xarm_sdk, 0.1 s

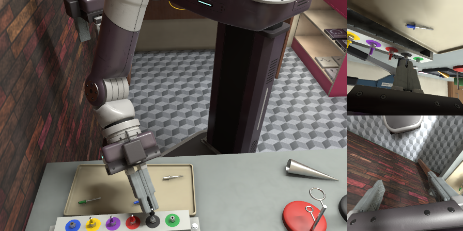R 413 -38 196, 0 0 -100, 0 100 0, 94. L 532 336 67, 15 74 -66, -98 20 0, 4. Camera 698 606 542, -49 -59 -65, -77 64 0
right.set_servo_cartesian([412.6, -38.0, 196.4, -179.9, -0.1, 180.0])
right.set_gripper_position(850)
left.set_servo_cartesian([531.5, 336.4, 67.4, 179.9, 48.9, -101.8])
left.set_gripper_position(34)

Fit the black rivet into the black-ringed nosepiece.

right.set_servo_cartesian([412.7, -37.9, 196.3, -179.9, 0.0, 180.0])
left.set_servo_cartesian([531.1, 336.6, 61.3, 179.9, 48.8, -101.9])
